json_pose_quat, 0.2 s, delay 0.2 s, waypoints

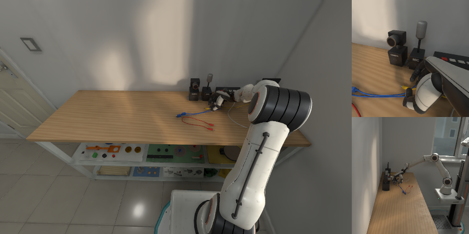R 727 -72 23, -2 52 -86, 100 0 -2, 10, tips 24 44 155, 25 90 157, 9 61 105, -14 57 94, -30 55 85. Base. Camera 23 158 614, 71 2 -71, 3 -100 0
{"arm": {"position": [0.727, -0.072, 0.023], "rotation": [0.195, -0.681, -0.681, -0.184], "gripper": 0.010, "thumb": [0.024, 0.044, 0.155], "index": [0.025, 0.090, 0.157], "middle": [0.009, 0.061, 0.105], "ring": [-0.014, 0.057, 0.094], "little": [-0.030, 0.055, 0.085]}, "base": [0.000, 0.000, 0.000]}

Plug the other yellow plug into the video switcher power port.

{"arm": {"position": [0.726, -0.053, 0.015], "rotation": [0.168, -0.761, -0.594, -0.201], "thumb": [0.024, 0.045, 0.154], "index": [0.025, 0.089, 0.156], "middle": [0.009, 0.062, 0.105], "little": [-0.030, 0.056, 0.084]}, "base": [0.000, 0.001, 0.001]}
